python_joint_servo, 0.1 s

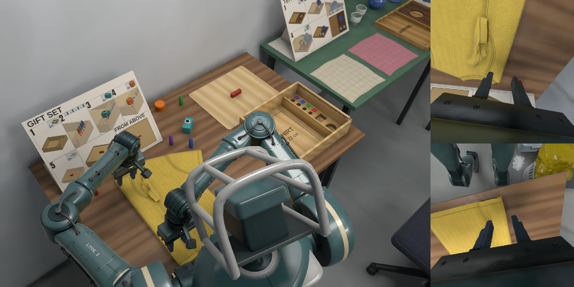R joints 102 0 -99 112 -83 71 -83, 266 97 104, -2 11 -99, -24 96 11, 40. L joints 94 28 -99 81 83 -86 67, 561 163 99, 15 15 -98, -24 97 11, 40. Torso joints 319. Base. Camera -240 226 1172, 58 -29 -76, -44 -90 1
right.servo_j([1.781, -0.008, -1.733, 1.952, -1.454, 1.236, -1.452])
right.gripper.move(0.040)
left.servo_j([1.644, 0.487, -1.719, 1.411, 1.443, -1.497, 1.165])
left.gripper.move(0.040)
torso.move(0.319)
base.move(0.000, 0.000, 0.000)

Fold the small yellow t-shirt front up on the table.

right.servo_j([1.755, -0.063, -1.778, 1.868, -1.467, 1.246, -1.485])
left.servo_j([1.611, 0.513, -1.742, 1.398, 1.389, -1.386, 1.149])
torso.move(0.321)
